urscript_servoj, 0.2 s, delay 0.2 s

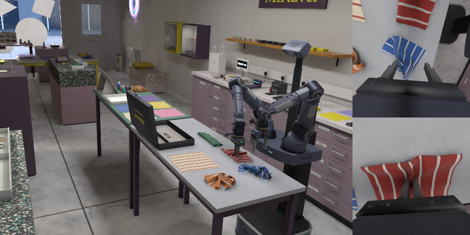R joints -14 51 19 102 -45 49 72, 420 -1 864, 0 0 -100, -14 -99 0, 9. L joints 12 19 20 106 -30 62 -67, 422 222 993, 0 0 -100, -100 0 0, 72. Torso joints 518. Base. Camera 1736 1720 1774, -42 -86 -30, -90 43 4
servoj([-0.2459, 0.8867, 0.3351, 1.7771, -0.7876, 0.8574, 1.2555]) # right
rq_move(233) # right
servoj([0.2025, 0.3293, 0.3537, 1.8543, -0.5193, 1.0890, -1.1618]) # left
rq_move(89) # left
set_torso([0.518])
set_base([0.000, 0.000, 0.0000])

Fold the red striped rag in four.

servoj([-0.2413, 0.8746, 0.3431, 1.7756, -0.7734, 0.8723, 1.2429]) # right
rq_move(239) # right
